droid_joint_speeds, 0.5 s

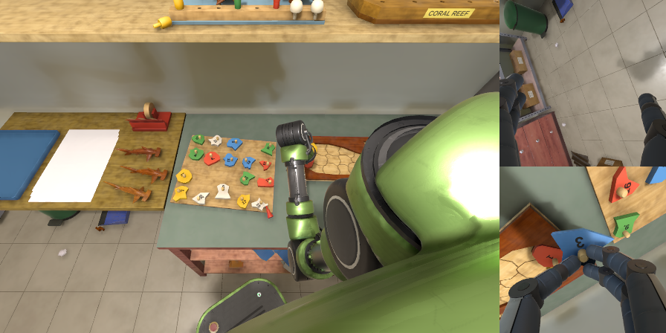R joints 26 1 119 -35 -112 -59, 445 -464 114, 45 -24 -86, 82 49 29, 3, tips 0 -11 145, 12 12 147, -12 7 146. L joints 85 -12 113 0 -108 -64, 188 526 2, 59 14 -80, -72 -36 -60, 126, tips 0 75 145, 12 -74 147, -12 -74 147. Torso joints 625. Base. Head -32 56. Camera 92 -37 819, 47 -30 -83, -53 -85 0

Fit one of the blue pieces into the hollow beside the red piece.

[0.44, 0.41, -0.63, 0.03, 0.15, -1.12, 1.00, 0.000, 0.000, 0.000, 0.000, 0.000, 0.000, 0.000, 0.000, 0.000, 0.00, 0.00, 0.00, 0.00, 0.00, 0.00, 0.00, 0.000, 0.000, 0.000, 0.000, 0.000, 0.000, 0.000, 0.000, 0.000, 0.000, 0.000, 0.000, 0.000, 0.00, 0.00]
